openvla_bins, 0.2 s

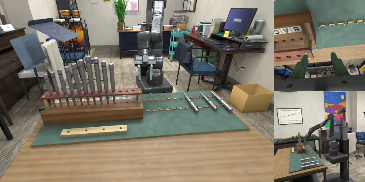R 45 -68 839, 2 99 -13, 100 -2 4, 50. Base. Camera 541, 0 -88 -48

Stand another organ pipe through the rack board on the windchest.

166 132 133 152 128 129 117 128 128 128
